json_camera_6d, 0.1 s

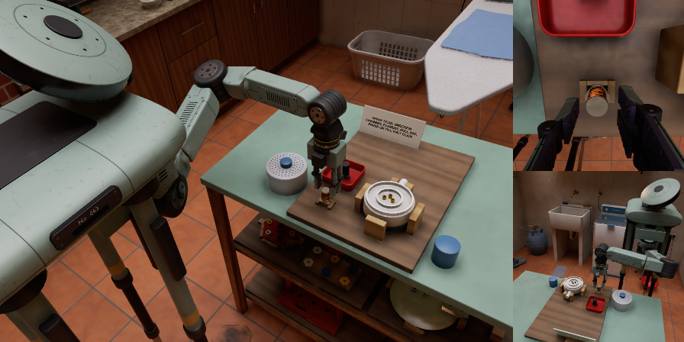R 187 39 1121, 11 74 66, 79 34 -51, 40. Camera 1696, -10 -75 -66
{"arm": {"position": [0.187, 0.039, 1.121], "rotation": [0.606, -0.574, 0.551, 0.789, 0.341, -0.512], "gripper": 0.040}}

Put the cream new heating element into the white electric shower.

{"arm": {"position": [0.188, 0.056, 1.137], "rotation": [0.607, -0.573, 0.551, 0.788, 0.342, -0.512], "gripper": 0.040}}
